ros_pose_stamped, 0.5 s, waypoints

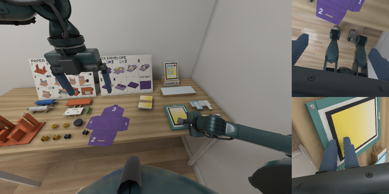R 411 -265 41, 62 1 -79, 79 -1 62, 13. L 391 142 313, 0 0 -100, 0 -100 0, 110. Base. Camera 114 -10 501, 76 -9 -64, -11 -99 0
right_pose: {position: {x: 0.4108, y: -0.2649, z: 0.0412}, orientation: {x: 0.672, y: 0.665, z: 0.235, w: 0.226}}
right_gripper: {position: 0.0131}
left_pose: {position: {x: 0.3914, y: 0.1424, z: 0.3135}, orientation: {x: 1.000, y: 0.000, z: 0.000, w: 0.000}}
left_gripper: {position: 0.1100}
base: {forward: 0.0000, left: 0.0000, turn_left: 0.000}

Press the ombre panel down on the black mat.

right_pose: {position: {x: 0.4803, y: -0.2682, z: 0.0554}, orientation: {x: 0.669, y: 0.668, z: 0.236, w: 0.225}}
right_gripper: {position: 0.0321}
base: {forward: -0.0001, left: -0.0002, turn_left: 0.000}
